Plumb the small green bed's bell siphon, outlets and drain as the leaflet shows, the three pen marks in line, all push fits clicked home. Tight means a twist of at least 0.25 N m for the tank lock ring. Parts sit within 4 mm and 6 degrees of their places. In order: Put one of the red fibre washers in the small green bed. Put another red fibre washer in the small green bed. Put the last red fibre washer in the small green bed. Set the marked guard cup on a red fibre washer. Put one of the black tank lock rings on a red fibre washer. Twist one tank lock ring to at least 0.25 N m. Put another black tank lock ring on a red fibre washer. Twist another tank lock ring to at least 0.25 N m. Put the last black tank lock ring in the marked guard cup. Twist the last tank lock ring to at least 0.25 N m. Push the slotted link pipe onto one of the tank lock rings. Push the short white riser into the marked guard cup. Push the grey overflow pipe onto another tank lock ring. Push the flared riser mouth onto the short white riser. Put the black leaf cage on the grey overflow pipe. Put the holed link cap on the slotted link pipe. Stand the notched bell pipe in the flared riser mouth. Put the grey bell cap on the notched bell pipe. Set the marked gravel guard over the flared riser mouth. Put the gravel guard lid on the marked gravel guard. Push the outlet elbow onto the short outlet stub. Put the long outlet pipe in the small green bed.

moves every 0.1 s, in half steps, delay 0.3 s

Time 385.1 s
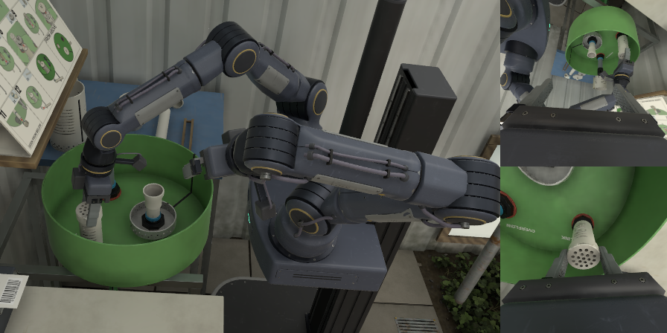C539 R440711458483598493537500407054e510623502 L507644429474573563408500461110e600616396

R502496501500500500516
hold
hold
hold
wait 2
R503496505501500498520
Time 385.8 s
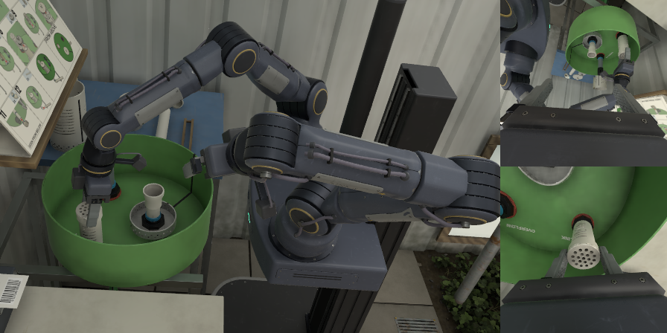C539 R440711457483598493538500407070e510623502 L508644429474573563408500461110e600616396

R508474510
R509448521499502502500
R505438549498504506500
R499442579498508508500
R491462601498510508500
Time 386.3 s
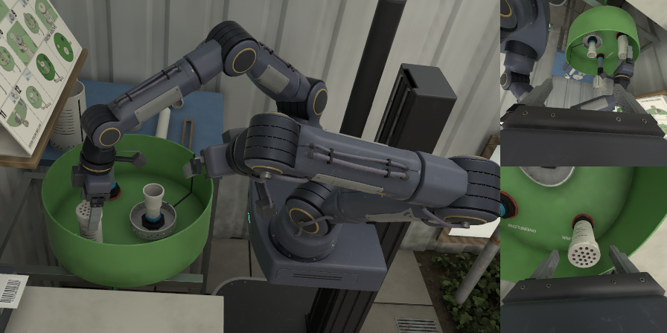C539 R441706459483598493537500407090e512619504 L507644429474573563408500461110e600616396

R489480609498512508500
R487488615498512508500e516464554
R489488613498510508500e516468554
R490486618497510510500e517470559
R492486618497510510500
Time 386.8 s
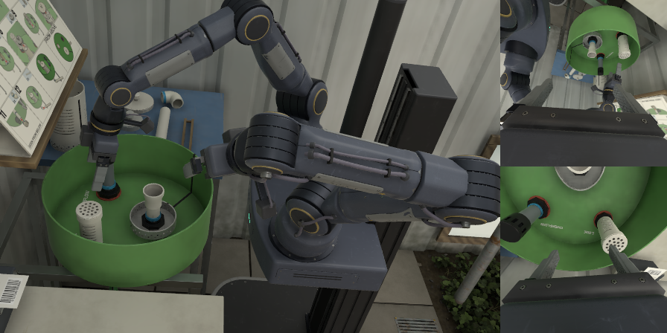C539 R438697485476597493529500404090e517607519 L507644430474573563408500461110e600616396

R494484612498510508500
R493484616500512508500
R493484616499512510500
R493484614499510510500
R493482616499512510500
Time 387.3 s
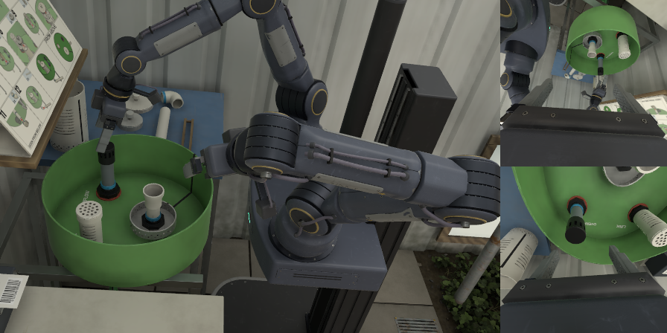C539 R435694512468594493520499402090e521600535 L507644429474573563408500461110e600616396

R491484614498512508500
R489486613500510508500
R487486613500510508500
R484486616499510510500
R480488617499512510500
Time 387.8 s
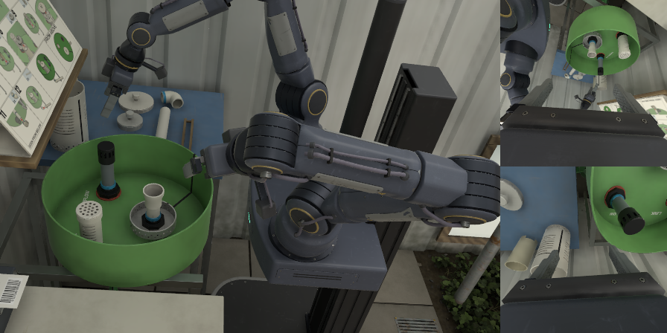C539 R433690543460591495510499401090e525597550 L508644430474573563408500461110e600616396

R473492611500512508500
R464496608502510509500
R449504600501510511500
R435514586501510511500e443538519
R420528571501512511500
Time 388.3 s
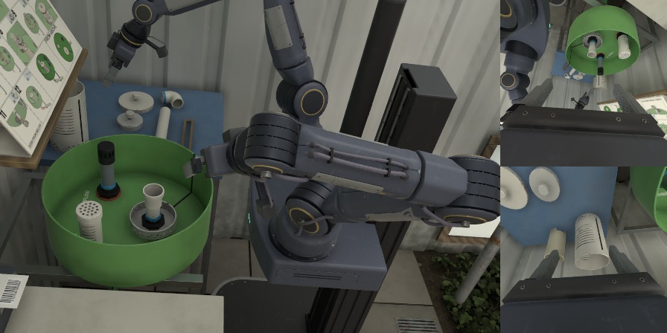C539 R427687573452588500500499400090e522600563 L508644430474573563408500461110e600616396

R413544553501512511500
R415558537502510509500
R422564528502510509500
R441556517500508508500
R461544508
